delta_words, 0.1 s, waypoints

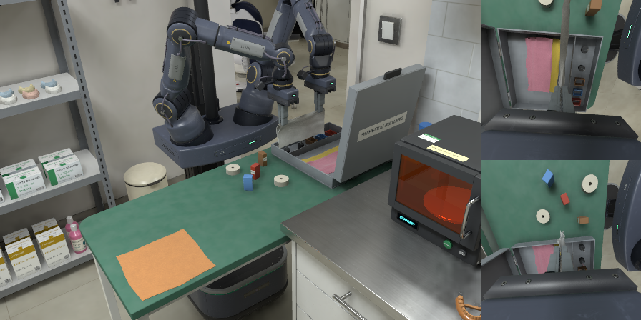R 105 612 1368, 0 100 -1, -55 0 84, 3. L 240 612 1459, 0 100 0, -55 0 84, 2. Base. Camera 804, -3 48 88, 100 6 0

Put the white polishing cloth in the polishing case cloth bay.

R right 41 down 4 away 41 cw 1 open 3 L right 40 down 3 away 41 tipaway 0 open 2 B500500500
